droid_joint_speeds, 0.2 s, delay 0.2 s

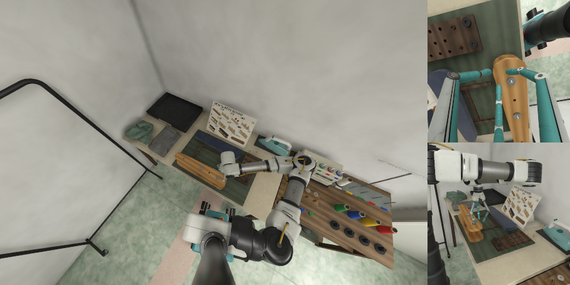R joints 84 27 -106 133 73 -80 -14, 364 7 962, 0 0 -100, -53 85 0, 40, tips 0 -27 199, 23 13 199, -22 13 199. Torso joints 483. Base. Camera 42 10 1991, 48 12 -87, 23 -97 0

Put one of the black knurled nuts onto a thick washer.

[0.02, 0.28, -0.24, -0.08, -0.14, 0.18, -1.41, 0.77, 0.000, 0.000, 0.000, 0.000, 0.000, 0.000, 0.000, 0.000, 0.000, 0.000, 0.000, 0.000, 0.00]
